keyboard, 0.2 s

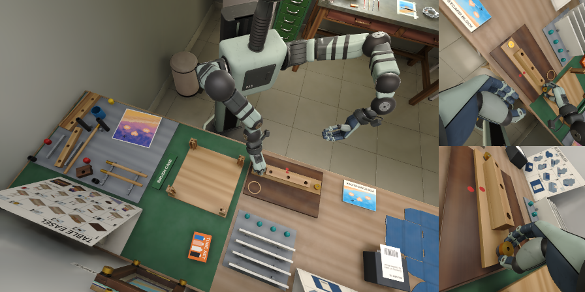R 206 916 315, 0 100 1, 40 1 -92, 20, tips 11 23 104, 20 56 105, 6 55 104, -8 34 51. L 448 718 391, -96 28 -1, -27 -91 32, 20, tips 12 -23 105, 18 -55 105, 3 -55 105, -10 -56 102. Base. Camera 962, 3 91 42, 100 -3 0

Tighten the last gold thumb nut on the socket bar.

R> a1 r1 e21 x15 thumb 1 3 -1 index -1 -2 0 middle 0 -1 -1 ring 0 0 -1 L> x1
